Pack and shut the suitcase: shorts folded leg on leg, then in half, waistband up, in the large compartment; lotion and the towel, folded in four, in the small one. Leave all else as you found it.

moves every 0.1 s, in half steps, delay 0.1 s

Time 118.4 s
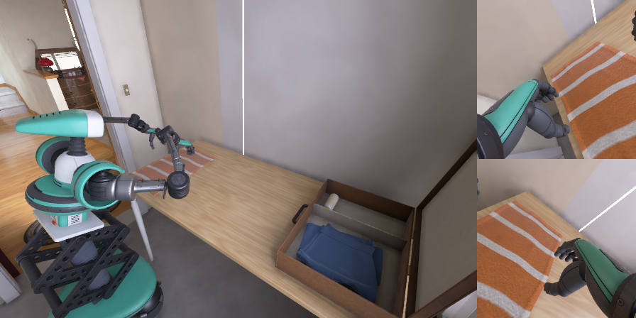C530 R418667546497600504559499580064t515508625i521587626m504587625r487588621l472590609e433649449 L370667584505600498437502422066t515493625i521413626m504412625r487411621l472409609e267621575

R509580495r500499500e498526477 L502580500t500499500i501501500r500501500
R507562497500502500500t500503500i500498500m500499500 L502562500t500496500i501502500m500502500
R502540498t500500499i500499500 L502540500t500502500i500499500m500501500
R498528498t500503500i500498500m500498500 L500530500t500502500
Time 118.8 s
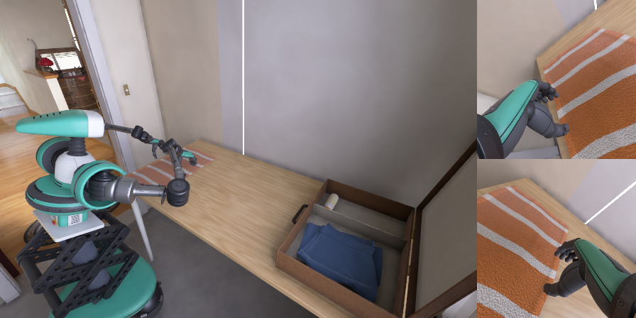C530 R419684546497600505561498579065t515507625i521587626m504587625r487587621l472590609e433654444 L371684584505600498438502421062t515491625i521414626m504413625r487412621l472411609e268626577

R500526498t500499500i500501500m500500499 L500526500
R500524500i500501500m500501500 L500522498500498500500
R500522500m500501500 L500520498
R500516500 L500516500
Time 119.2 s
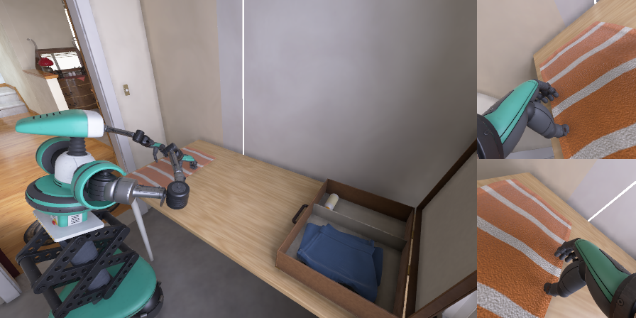C530 R419690545497600505561498579064t515508625i521586626m504586625r487587621l472590609e432656443 L371690584505600498439502421064t515493625i521414626m504414625r487412621l472411609e269629577

R500512500 L498514500
R500510500 L498510500
R500508500 L498510500m500499500
R500508500 L500510500500500500500
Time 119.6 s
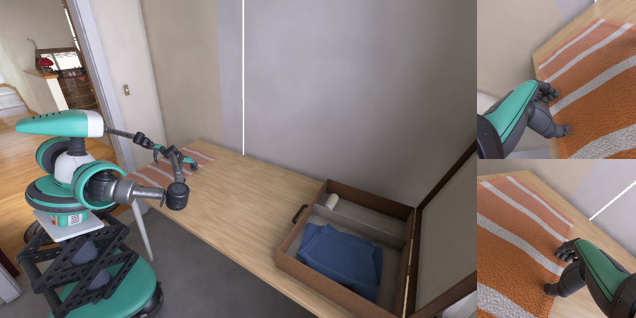C530 R419692546497600505561498579064t515507625i521587626m504587625r487587621l472590609e432657442 L371693584506600499439502421064t515493625i521413626m504414625r487412621l472411609e269630577

Rt500499500
hold
Lm500499501
Rt500501500i500498500m500498501r500498500l500498500 Lt500498500i500502500m500501501r500503500l500501500
Rt500508500i500496500m500498500r500494500l500494500 Lt500495500r500506500l500506500
Rt501518499i500491500m500495500 L500508500t501484499i500507500m500504500
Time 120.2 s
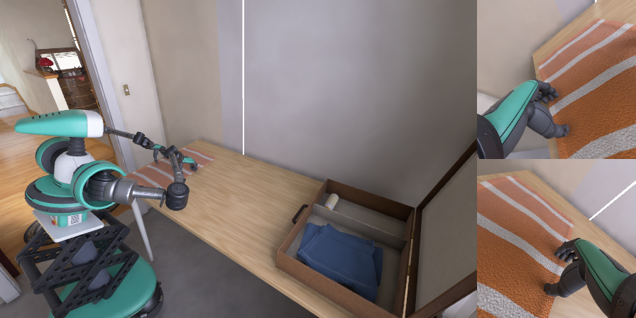C530 R419692546497600505561498579064t515508624i521586626m504586625r487586621l472588609e432657442 L371693584506600499439503421064t515493624i521414626m504414625r487414621l472412609e269630577

Rt502531495i500485499m500491499r500496500l500497500 Lt502471496i500513499m500508499r500504500
Rt503535491i500482497m500488498r500496500l500496500 Lt503463492i500519498m500512499r500504500l500503500
Rt502523493i500485497m500488498r500491500l500491500 Li500517497m500513498r500508500l500507500
R500504498t500504500i500492499m500491500r500489500l500489500 Lt500492498i500510498m500511499r500511500l500511500
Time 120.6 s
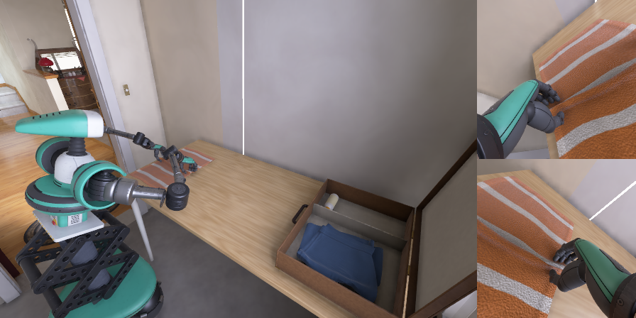C530 R419693546497600505561498579017t517540619i521569624m504576623r488579621l472581609e432657442 L371693584506600499439503421019t517461619i521429625m504424624r487420621l472418609e269631577

Rt498493504i500498501r500490500l500490500 Lt499505503i500504500m500507501r500511500l500511500
Rt498491504m500497501r500492500l500493500 Lt498509505i500501501r500509500l500509500
Rt499493503m500498501l500495500 Lt499509503i500499501
Rt499492502i500503500m500501501r500501500l500501500 Lt499510503i500496501m500498501r500499500l500499500
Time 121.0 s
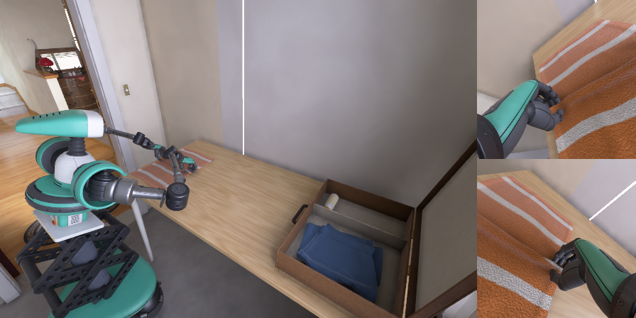C530 R419693546497600505561498579017t516536622i521566624m504569624r488567622l472569609e432657442 L371693584506600499439503421013t516462622i521435624m504432624r487433622l472432609e269631577

Rt499486502i500508501m500506501r500508500l500508500 Lt499515502i500491501m500493501r500492500l500492500
Rt499483502i500511501m500509501r500511500l501512500 Lt499518502i500488501m500490501r500489500l500488500
Rt499484501i500510501m500509501r500509500 L498506500t499517501i500490500m500490501r500490500l500490500
Rt500487501i500508500m500507501r500505500 Lt499514501i500492500m500492501
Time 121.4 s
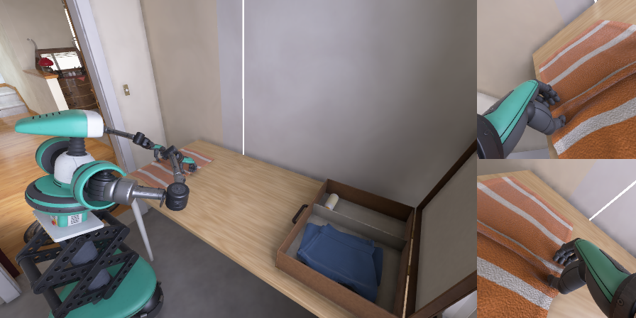C530 R419693545497600505561498579037t515523624i521574625m504574625r487575622l472578610e432657442 L371693584506600499439503421036t516477623i521426625m504426625r487425622l472422610e269630577

Rt500489501m500505501 Lt499511501i500495500r500498500
Ri500503500 Lt499509501m500496501
Rt500494500m500503501 Li500500501
Rt500501500m500501500r500497500l500497500 Lt500499500m500499500r500503500l500504500
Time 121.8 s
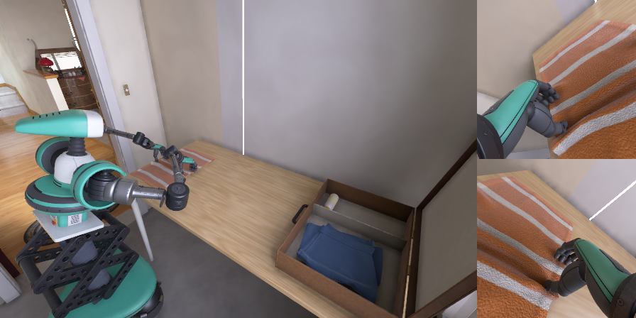C530 R419692545497600505561498579051t515514625i521580625m504579625r487578622l473580609e432657442 L371693584506600499439503421050t515486624i521420625m504421625r487421622l472419610e269630577

Rt500513499i500495500m500498500r500496500l500496500 Lt501487499i500505500m500502500r500504500
Rt501525496i500488499m500494499 Lt502475495i500511498m500506499
Rt503535490i500483497m500491498 Lt503465490i500517496m500510498
Rt503529490i500484496m500489498r500496500l500496500 Lt502472491i500516497m500510499r500504500l500504500
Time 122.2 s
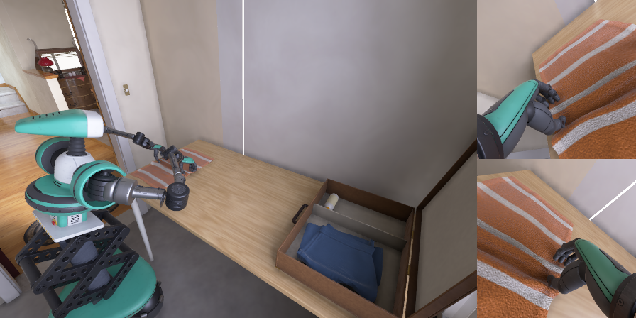C530 R419693545497600505561498579028t516530622i521572625m504575624r487574622l473576609e432657442 L371693584506600499439503421028t516469622i521428625m504425624r487425622l472423610e269630577

Rt501511497i500491499r500494500l500494500 Lt500490498i500509499m500507500r500506500l500507500
Rt499496503i500497500m500496501r500493500l500493500 Lt499504503i500503500r500507500l500508500
Rt499494503i500498500r500496500l500496500 Lt499507503i500501500l500504500
Rt498488504i500501500m500501501r500501500l500501500 Lt499512504i500498501m500499501r501500500l500499500
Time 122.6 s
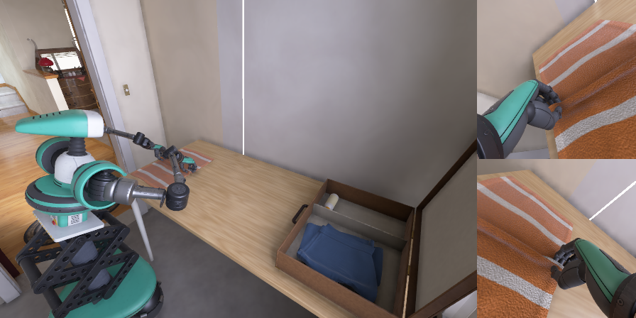C530 R419693546497600505561498579009t517543619i521565624m504567624r488568622l473569609e432657442 L371693584506600499439503421007t517456619i521436624m504433623r487432622l472431610e269631577

Rt498483504i500505501m500503501r500504500l500504500 Lt498518505i500494502m500496502r500496500l500496500
Rt498484503i500506501m500504501r500505500l500505500 Lt498518504i500493502r500495500l500495500
Rt499486502i500506501m500505501r500503500 Lt499516503i500493501m500495502r500497500
Rt500489502i500505502m500504502 Lt499512501i500494500m499496501
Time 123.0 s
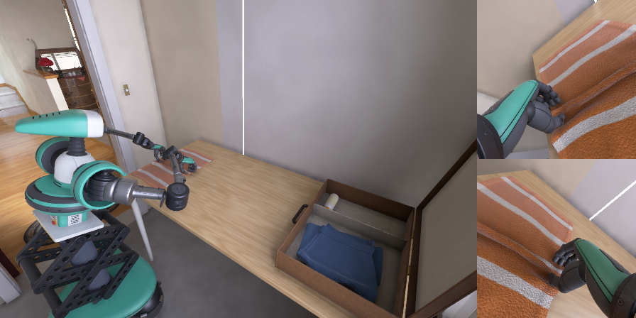C530 R419693545497600505561498579027t515527623i521569625m504569624r488571621l473573609e432657442 L371693584506600499439503421026t515473624i521431625m504431625r487428622l472427610e269630577

Rt500491501i500504501m500504501 Lt500510501m499496501
Rt500493501m499503501 Li500497500
Rt500502500i500498499m500501500r500496500l500496500 Lt500498500i500501500m500499500r500505500l500505500
R500506500t501513498i500493499m500497500r500494500l500494500 Lt501486498i500507499m500503500
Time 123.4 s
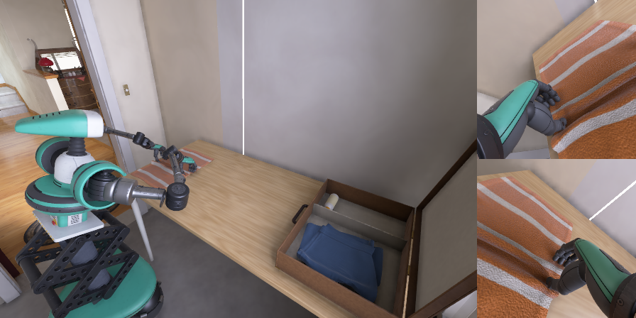C530 R419692545497600505561498579038t515520624i521573626m504572625r488572621l473574609e432657442 L371693584506600499439503421037t515480624i521427625m504429625r488428622l472426610e269630577

Rt502523495i500488498m500494499 Lt502474494i500513498m500506499
Rt502529491i499485496m500492498 Lt503470490i499515496m501508498
Rt502524491i499486496m500492498r500497500l500497500 Lt502477491i499513496m501508498r500503500l501503500
Rt501510497i500491498r500496500l500496500 Lt500492497i500507498m500506499r500504500l501505500
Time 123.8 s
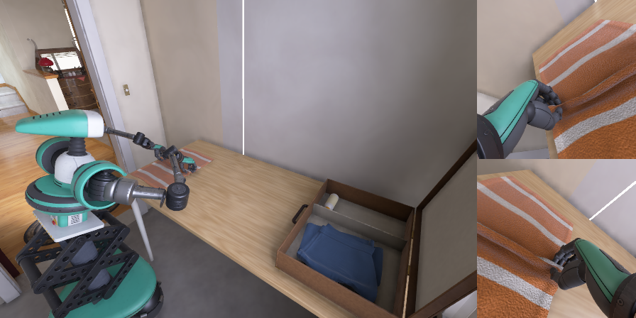C530 R419693546497600505561498579007t517542620i521562624m504566623r488566621l473568609e432657442 L371693584506600499439503421004t517455619i520438623m504434623r488433622l472431610e269631577

Rm500496500l500496500 Lt500495499r500504500
Rt500506498i500492498r500497500l500496500 Lt500497499i500507499m500504500r500503500l500504500
Rt500509497i499490498m500496500r500497500l500496500 Lt500491497i500510498m500506499r500503500
Rt500507498i499491498r500497500 Lt500492497l500502500
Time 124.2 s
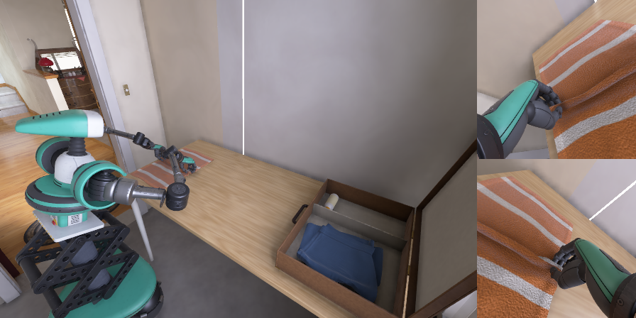C530 R419693546497600505561498579006t517542621i521562624m504563624r488562621l472563609e432657442 L371693584506600499439503421003t518456619i521438624m504436624r488438622l473436610e269631577

Rt501515494i499487496m500494499r500497500 Lt501484493i499513495m500508498r500503500l500502500
Rl500498500 Lt500485493l500502500
Rt502521490i500483494m500493498r500498500 Lt501482492i499515495m500507498r500502500l500502500
Rt502522489m501493497r500498500l500498500 Lt501481491i500516495m501507498r500502500l500502500
Rt502523488i500482493m501492497 Li500517494m501508498
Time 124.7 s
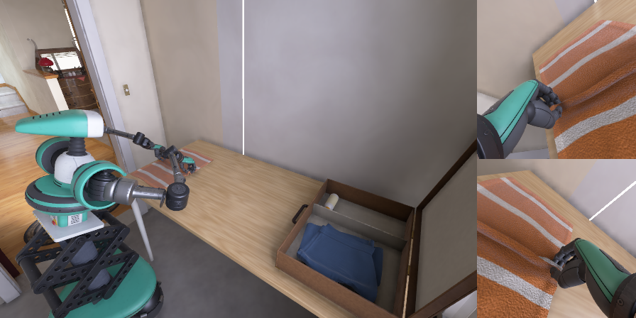C530 R419693546497600505561498579004t517542621i521561625m504561624r488558622l472559609e432657442 L371693584506600499439503421000t518454620i520438625m504440624r488441622l473439610e269631577

Ri499481493r500498500l500499500 Lt501480489i500518493r500502500l500502500
Rt502523488m500492497l500499500 Li499519493m500509497r500502500l500502500
hold
Rt502524488i498481493m500491497r500499500l500499500 Lt501479489
Lr500501500l500501500
Ri499480493r500499500l500499500
Rt502525487i500479492r500499500l500499500 Li501520493m501509497r500501500
Rm500491496l500499500
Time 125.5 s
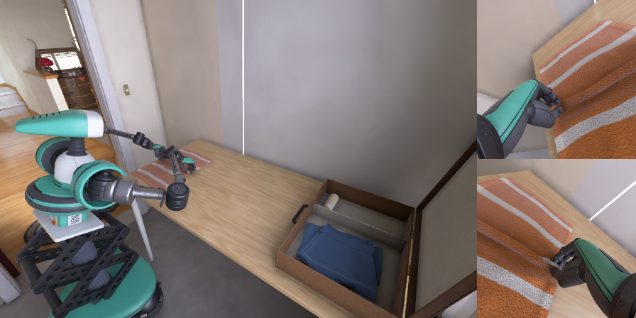C530 R419692546497600505561498579003t517542622i521561626m504560625r488555622l472557609e432657442 L371693584506600499439503421000t517454620i519438625m504441624r488445622l473443610e269630577

Rr500499500l500499500 Lt502478488l500501500
Rt501526487i496480492r500499500 Lt501477488m500509496r500501500
hold
Rr500499500 Lr500501500l500501500
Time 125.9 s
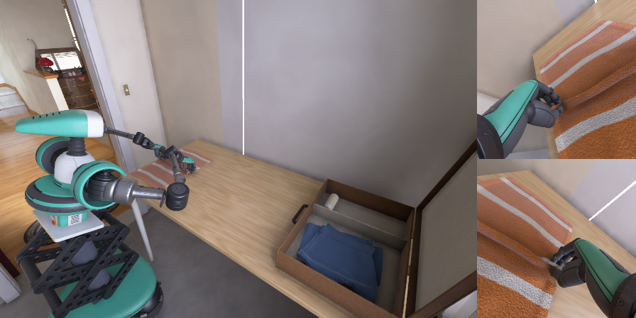C530 R419692546497600505561498579002t518542622i522560626m504558624r487554622l472556609e432657442 L371693584506600499439503421000t519455621i522439626m504442625r488446622l472444610e269630577

Rm501491497l500499500 Li497520492m500510496
Rt502526486i499478491r500499500 Lr500501500
R502500498 L498500500t501477488
R502488498t502527486 L498490502
R500472500500502498500r500499500 L498474502t502476488i501521492
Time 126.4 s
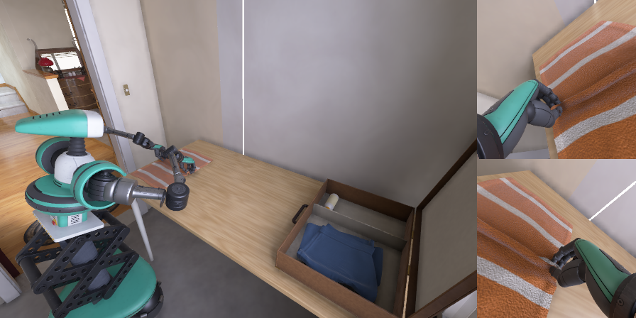C530 R419692545497600505561498579002t519542622i524560626m504558625r487553622l472555609e432657442 L371692584506600499439503421000t517454621i519439626m503443625r488447622l472445610e269630577

R500456502l501499500 L500456502l500501500e494476497
R500448500m501491496 L502446500502500498500t502476487
R502446500502500498500e505476507 L504446501i499522491m501510496r500501500
R504446503 L504446501502502498500
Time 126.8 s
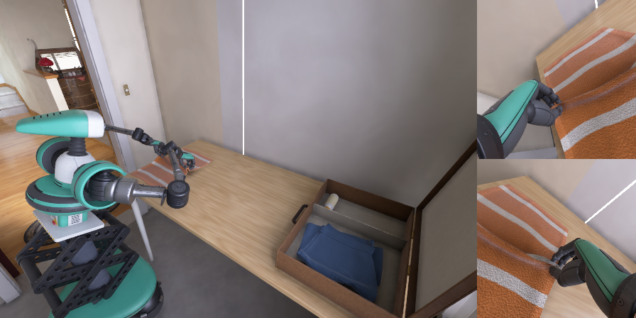C530 R419684546498600506562497579002t519543622i524560626m504558625r487552622l473554609e433655444 L371684584506600499439503421000t518454621i521438626m503443625r488447622l472445610e268627577

R506448503502502498500 L506448503502502498500i500523491l500501500
R504448503502502498500 L506448503504502499500
R506446503504502499500 L506448501504502499500
R508448501505502497500 L508448503503502496500t500475487r500501500e503476494
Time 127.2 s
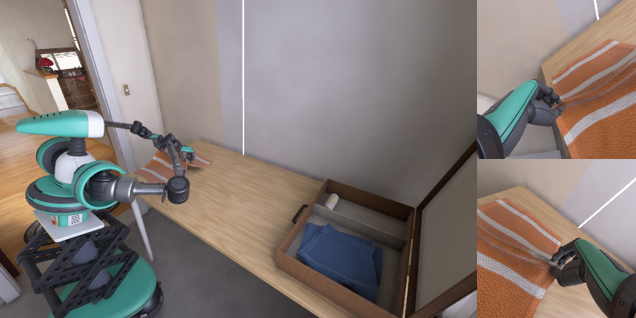C530 R420673546500600508562494578002t519543622i524560626m505558625r487552622l473554609e433651446 L372673585507600501438506422000t520454621i524439626m503445625r488448622l472446610e268623576

R508450501505502497500 L511448506505502497500m501508496
R511450504505504497500 L515450507505502495500t499475486
R513452504505504495500 L519454509505504495500i495523491m501508496r500501500l500501500
R515454505505504495500i495478491 L520454514505504495500
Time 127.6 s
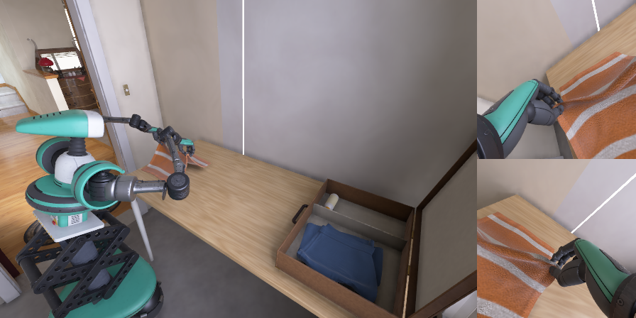C530 R423661547502599511564490576002t519543622i525560626m505558625r487552622l473554609e434647447 L375662586510599504437510423000t521453622i525439626m504445625r488449622l472446610e269619575

R517454505505506495500 L522454512507504495500
R517456505505506495500 L524456512507504495500t499475486
R517458507507506493500i500477491m500491496e501480504 L526458515507504493500m501508496
R519460507507506493500 L528460515505506493500i495524490e517484495
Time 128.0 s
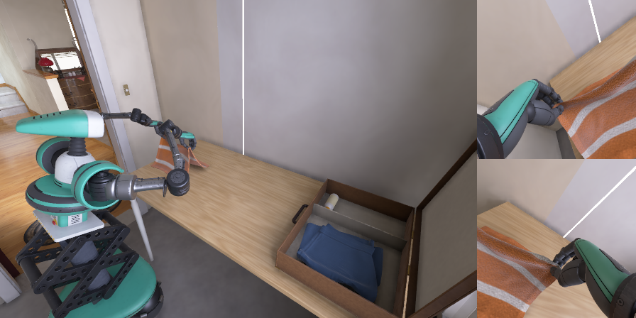C530 R426652548506599515566485573001t516543622i519561626m504558625r487552622l473554609e434644450 L380652589514599508435515425000t521453622i524439627m504446625r488449622l472447610e272617575

R521462508507506493500 L529460517507506493500
R521462508507506493500t504527486r500499500 L531462518507504493500
R525466508507506493500 L533466518507504493500
R527470511507506493500 L535470520507506493500
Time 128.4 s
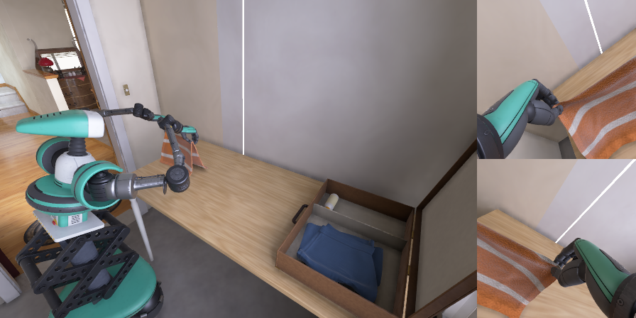C530 R431643550512597520568478569001t515543622i516561626m503557625r487552622l473554609e434640451 L387643593519597512433522429000t520453621i515438626m504447624r488449622l472447610e276614574

R528474513507506493500 L537474523507506493500
R528478515507506493500m501490496 L538478525508504491500
R529480517507506493500i503476491l500499500 L538480527508504491500
R531482520507506493500 L538482527507504493500
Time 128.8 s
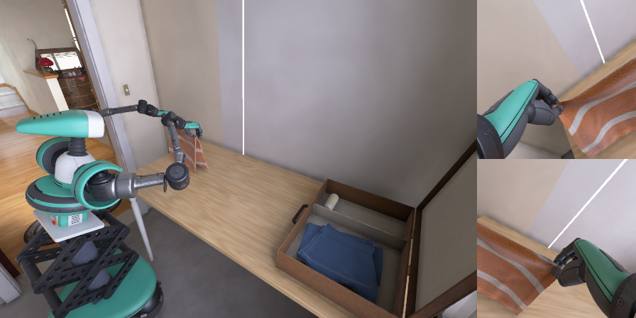C530 R437637553518595524570471565001t515543622i516561626m503558625r487552622l473554609e433639453 L395637598524596517432529433000t520453621i516438626m504447624r488449622l472447610e282614573

R531484520507506493500t505527486 L540484527505504493500e529500495
R531486520505506493500 L540488527505504493500e534498494
R533488520505506493500i504476490 L540488527505504493500e531500495
R533490522505506493500t505528485r500499500 L540490527506504491500
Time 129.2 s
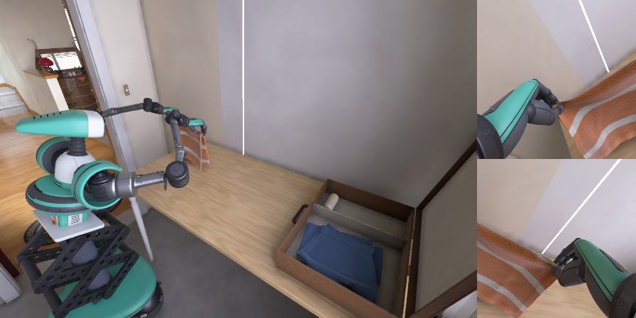C530 R445634558524593527571464561001t514543622i516561626m503558626r487552622l473553609e433637455 L404634604529593520431535437000t520452621i516438626m504447624r488449622l472447610e289614572

R533490522507506493500 L541488530508504491500
R532492524507506493500m501489495 L541492530507504493500
R534492524505506495500 L541492530505504493500
R534494524505504495500 L540494529505504493500
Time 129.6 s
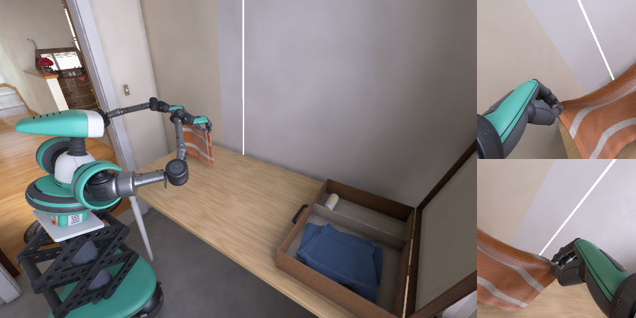C530 R452632563529591530572458556001t518544622i522561627m503558626r487551622l473553609e432637459 L413632611535591523431541441000t520452621i516438626m504447624r488449622l472447610e297616571

R532496524505504493500l500499500 L539496531505504493500
R527496519505504495500 L534496526
R518496513503502496500 L524498516503500496500
R509498506 L511498508503500496500
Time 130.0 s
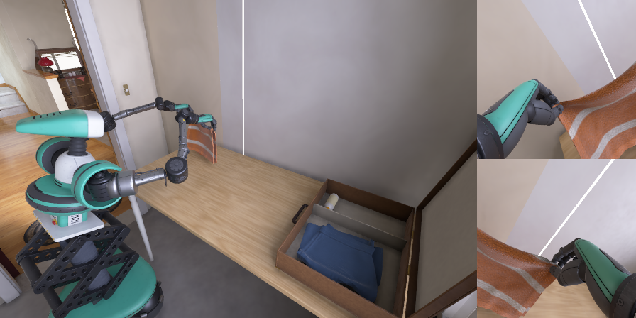C530 R459631568533589532572454552000t518544622i522561627m503558626r487551622l473552609e430637463 L422631617539589524431545444000t520452621i516438626m504447624r488449622l472447610e307618567

hold
hold
hold
hold
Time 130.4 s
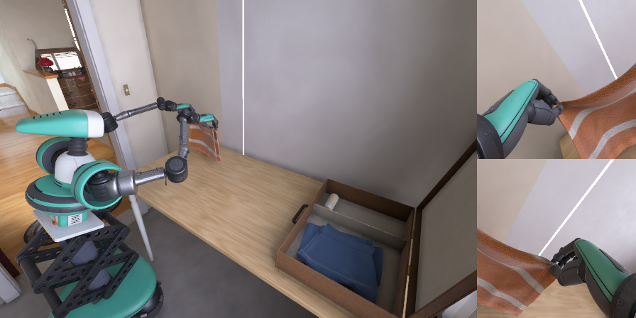C530 R461631569534588532572453552000t518544622i522561627m503558626r487551622l473552609e430637463 L423631618540588525431547444000t520452621i516438626m504447624r488449622l472447610e308619567

L500498500
hold
hold
hold
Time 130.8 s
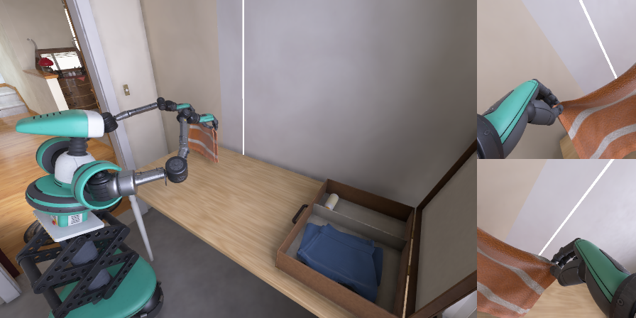C530 R461631569534588532572453552000t518544622i522561627m503558626r487551622l473552609e430637463 L423631618540588525432547444000t520452621i516438626m504447624r488449622l472447610e308619567

hold
hold
hold
hold
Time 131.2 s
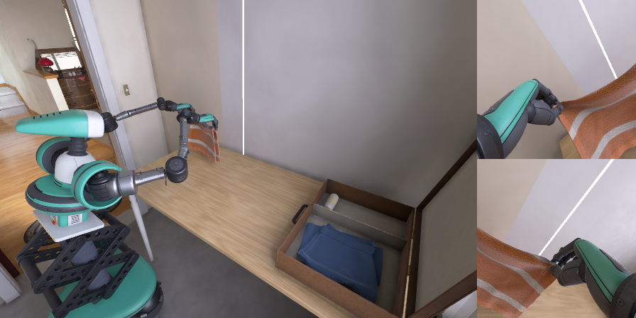C530 R461631569534588532572453552000t518544622i522561627m503558626r487551622l473552609e430637463 L423631618540588525432547444000t520452621i516438626m504447624r488449622l472447610e308619567

hold
hold
hold
hold
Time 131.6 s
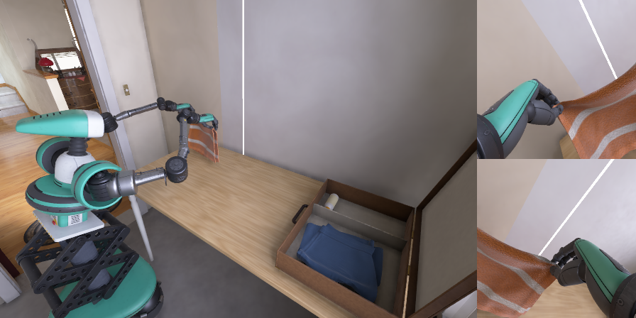C530 R461631569534588532572453552000t518544622i522561627m503558626r487551622l473552609e430637463 L423631618540588525432547444000t520452621i516438626m504447624r488449622l472447610e308619567

hold
hold
hold
hold
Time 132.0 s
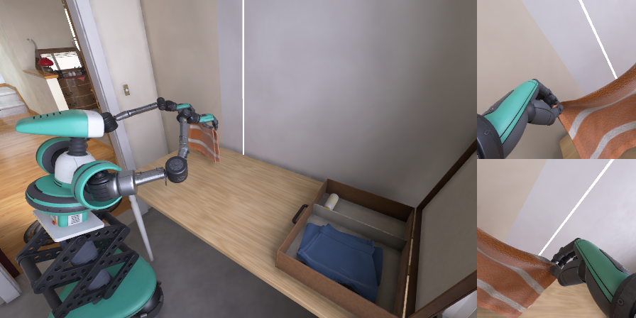C530 R461631569534588532572453552000t518544622i522561627m503558626r487551622l473552609e430637463 L423631618540588525432547444000t520452621i516438626m504447624r488449622l472447610e308619567

hold
hold
hold
hold
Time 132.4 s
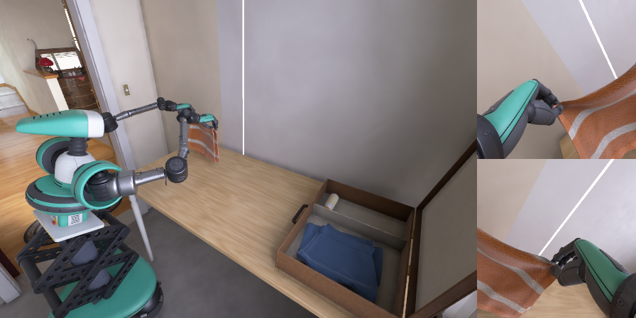C530 R461631569534588532572453552000t518544622i522561627m503558626r487551622l473552609e430637463 L423631618540588525432547444000t520452621i516438626m504447624r488449622l472447610e308619567

hold
hold
hold
hold
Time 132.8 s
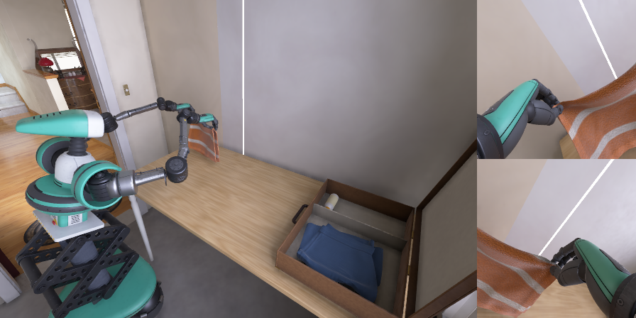C530 R461631569534588532572453552000t518544622i522561627m503558626r487551622l473552609e430637463 L423631618540588525432547444000t520452621i516438626m504447624r488449622l472447610e308619567

hold
hold
hold
hold
hold
